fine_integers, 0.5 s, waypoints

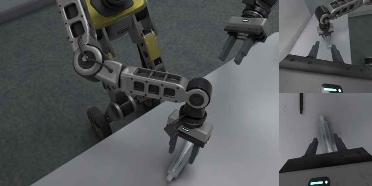R 596 -203 47, 19 -28 -94, -93 -35 -9, 53. L 513 23 228, 29 -86 -43, -89 -8 -45, 40. Camera 808 -508 785, -49 36 -79, 59 80 0
59649,-20340,4723,24374,-17200,4831,5291,51303,2259,22795,15131,-18329,14031,3999

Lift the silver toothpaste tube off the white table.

60273,-21100,1936,24391,-17199,4864,5291,51303,2252,22801,15129,-18330,14031,3999
